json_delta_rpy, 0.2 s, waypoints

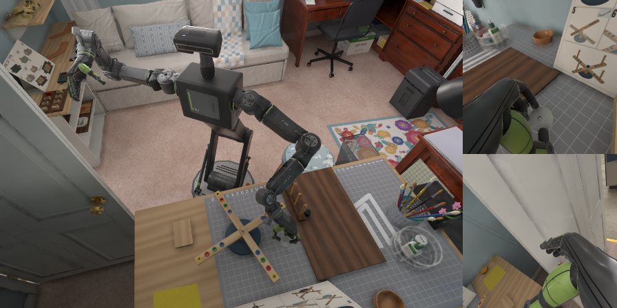R 372 -336 1386, 40 77 -49, 84 -52 -13, 96, tips 15 -12 123, 21 106 124, 4 106 125, -13 107 122, -28 104 102. L 492 546 943, 43 9 -90, 18 -98 -1, 21, tips 17 -22 107, 17 -70 108, 6 -45 63, -10 -43 57, -21 -42 52. Base. Camera 854 493 1970, -54 -26 -80, -39 92 -3

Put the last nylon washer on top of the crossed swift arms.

{"right": {"position": {"x": -0.2, "y": -0.1, "z": 0.0}, "rotation": {"roll": 0.0, "pitch": -0.1, "yaw": 0.0}}, "left": {"position": {"x": -4.7, "y": -52.2, "z": 11.1}, "rotation": {"roll": 0.1, "pitch": 0.0, "yaw": -4.0}, "grip": 0.07, "thumb": {"thumb_x": 0.0, "thumb_y": -5.4, "thumb_z": -2.0}, "index": {"index_x": 0.5, "index_y": 6.4, "index_z": -2.4}, "middle": {"middle_x": 0.0, "middle_y": 0.1, "middle_z": 0.0}, "ring": {"ring_x": 0.0, "ring_y": -1.0, "ring_z": -0.7}, "little": {"little_x": 0.1, "little_y": 0.1, "little_z": -0.3}}, "base": {"forward": 0.0, "left": 0.1, "turn_left": 0.0}}
